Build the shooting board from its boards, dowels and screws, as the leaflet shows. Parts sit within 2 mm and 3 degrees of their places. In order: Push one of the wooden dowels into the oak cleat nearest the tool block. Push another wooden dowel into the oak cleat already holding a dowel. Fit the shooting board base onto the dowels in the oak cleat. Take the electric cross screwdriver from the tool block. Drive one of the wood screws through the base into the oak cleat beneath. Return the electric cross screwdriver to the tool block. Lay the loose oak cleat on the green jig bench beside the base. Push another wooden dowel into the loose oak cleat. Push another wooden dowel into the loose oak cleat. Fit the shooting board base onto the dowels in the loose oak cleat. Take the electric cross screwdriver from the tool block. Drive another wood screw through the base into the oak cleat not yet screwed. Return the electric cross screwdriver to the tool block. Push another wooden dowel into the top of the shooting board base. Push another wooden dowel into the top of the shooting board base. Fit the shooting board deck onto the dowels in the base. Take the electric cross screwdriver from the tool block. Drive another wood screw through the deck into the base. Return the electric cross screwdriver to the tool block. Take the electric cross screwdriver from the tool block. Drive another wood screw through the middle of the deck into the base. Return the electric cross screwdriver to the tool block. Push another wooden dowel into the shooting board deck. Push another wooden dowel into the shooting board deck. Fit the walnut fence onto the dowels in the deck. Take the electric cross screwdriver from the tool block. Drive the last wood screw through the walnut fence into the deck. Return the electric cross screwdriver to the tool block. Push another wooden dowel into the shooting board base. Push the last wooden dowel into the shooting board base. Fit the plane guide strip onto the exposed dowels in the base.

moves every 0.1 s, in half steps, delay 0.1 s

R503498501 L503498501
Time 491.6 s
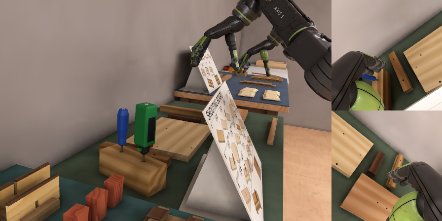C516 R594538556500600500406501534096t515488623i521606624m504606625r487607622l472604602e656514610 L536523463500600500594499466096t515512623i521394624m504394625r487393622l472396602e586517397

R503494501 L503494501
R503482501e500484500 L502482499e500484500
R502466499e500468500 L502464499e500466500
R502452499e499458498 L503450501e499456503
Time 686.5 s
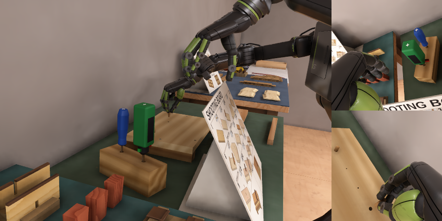C516 R510578533487599497403486482000t515540624i524555625m506555625r491540564l479539558e594524594 L525523411500600500600500502073t515497624i521409625m504409625r488409622l473411609e603501363

R504504499
R506512499
R506516499
R504518501
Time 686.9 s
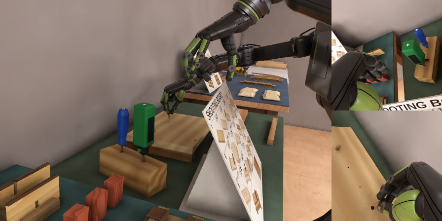C516 R510580533487599497403486482000t515540624i524555625m506555625r491540564l479539558e594525594 L525524411500600500600500502073t515497624i521409625m504409625r488409622l473411609e603501363

R500514502
R498508502
R498504502
R498504502
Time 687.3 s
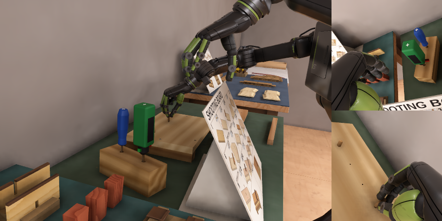C516 R510583533487599497403486482000t515540624i524555625m506555625r491540564l479539558e594526593 L525524411500600500600500502073t515497624i521409625m504409625r488409622l473411609e603501363

R500502502
R502502502
R504502501
R504502501
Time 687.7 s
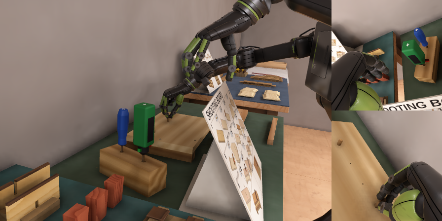C516 R509584533487599497403486482000t515540624i524555625m506555625r491540564l479539558e594527593 L525524411500600500600500502073t515497624i521409625m504409625r488409622l473411609e603501363

hold
hold
R502496500
R502492500
R502492500
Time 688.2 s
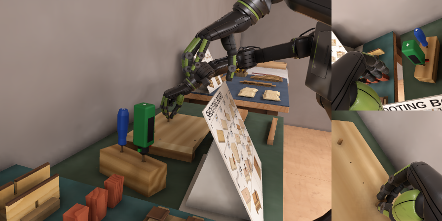C516 R510584533487599497403486482000t515540624i524554625m506555625r491540564l479539558e594527593 L525524411500600500600500502073t515497624i521409625m504409625r488409622l473411609e603501363

R502492500
hold
hold
R502500502r499501499l500500499
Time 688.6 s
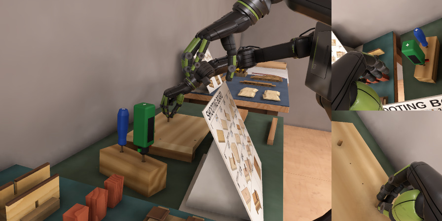C516 R510583533486599497403486482000t515540624i524554625m506555625r491540564l479539558e594527593 L525524411500600500600500502073t515497624i521409625m504409625r488409622l473411609e603501363

R502502502t500501499i500502500m500501500r499500500l501500500
R502496502t500496500i500506501m500505501r500500502l500500501
R500486500t500492500i500508500m500507500l500500502
R496476501501500496500i500506500m500506500r500500502
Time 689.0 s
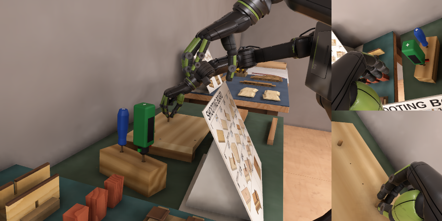C516 R510582533486599497403486482007t515537624i524559625m506559625r490540565l478539558e594526593 L525524411500600500600500502073t515497624i521409625m504409625r488409622l473411609e603501363

R490474500502500491500m500503500
R480482500503500485500r500500501
R473492499504500479500l501500501
R480502500503500485500
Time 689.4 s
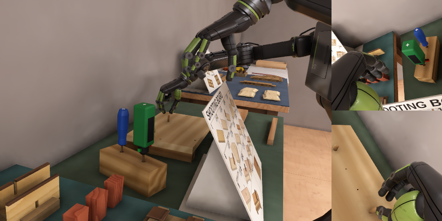C516 R506579533495600499402495481014t515532624i524562625m506562625r490540566l478539559e591523590 L525524411500600500600500502073t515497624i521409625m504409625r488409622l473411609e603501363

R492508502
R503512504
R505510503500502500500
R505514503e497500494
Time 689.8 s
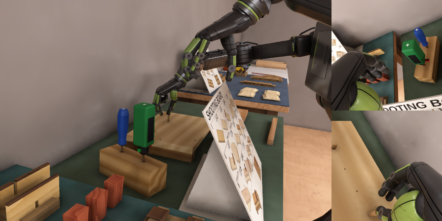C516 R505581533500600500402500482014t515533624i524562625m506562625r490540566l479539560e588522586 L525524411500600500600500502073t515497624i521409625m504409625r488409622l473411609e603500363

R505520503500500498500
R505526503
R505532505t500498501
R505536505
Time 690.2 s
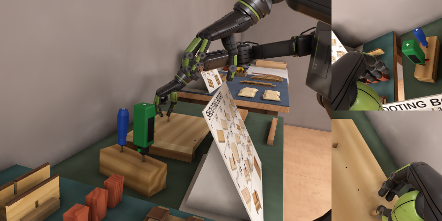C516 R505583533500600500402500482013t514533624i524562625m506562625r490540566l479539560e588522586 L525523411500600500600500502073t515497624i521409625m504409625r488409622l473411609e603500363

R507542505502500498500
R507544505t501497501
R507546507
hold
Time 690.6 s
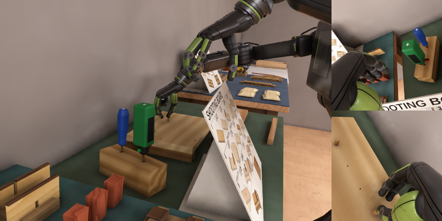C516 R505584533501600500402501482012t514534623i524562625m506562625r490540566l479539560e588523585 L526523411500600500600500502073t515497624i521409625m504409625r488409622l473411609e603500363

Rt502495502
hold
Rt502494502
R505536505t502493503
R505508505
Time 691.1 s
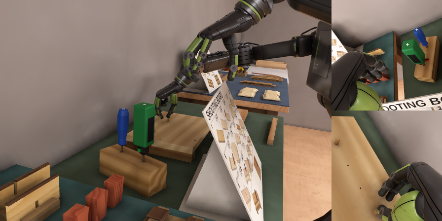C516 R505584533501600500402501482012t515534623i524562625m506562625r490540566l479539560e588523585 L526523411500600500600500502073t515497624i521409625m504409625r488409622l473411609e603500363

R505478505t502492503
R505450503
R504434501t499500499
R506458501t499504498
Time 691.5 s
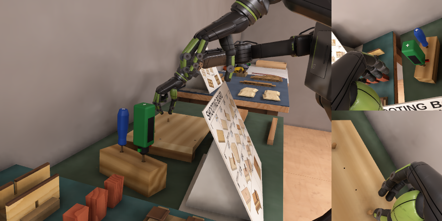C516 R505578533502600500402502482019t516527626i524562625m506562625r490540566l479539560e588521586 L524524411500600500600500502073t515497624i521409625m504409625r488409622l473411609e603500363

R504482499
R502496500
Rt499501500
hold
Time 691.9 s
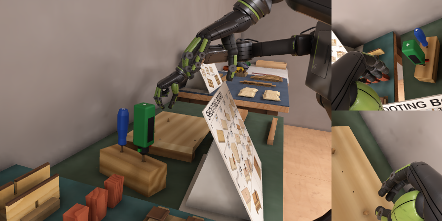C516 R505574533501600500402501482015t516532624i524562625m506562625r490540566l479539560e588519587 L525523411500600500600500502073t515497624i521409625m504409625r488409622l473411609e604500363

hold
B501497495
B502489481
B503480463
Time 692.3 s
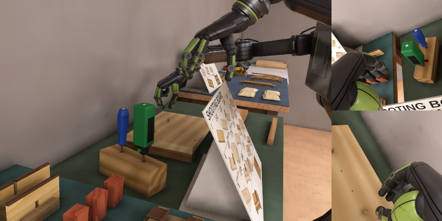C516 R506574535501600501402501483015t515532624i524562625m506562625r490540566l479539560e588519588 L524524413500600500600500501073t515497624i521409625m504409625r488409622l473411609e603500364

B504473450
B504472448
B504476457
B503486475
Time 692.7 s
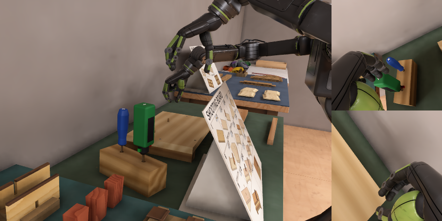C516 R515575568502600500400502497015t515532624i524562625m506562625r490540566l479539560e603519606 L515523445500600499599500486073t515497624i521409625m504409625r488409622l473411609e587500382

hold
hold
hold
R501500504
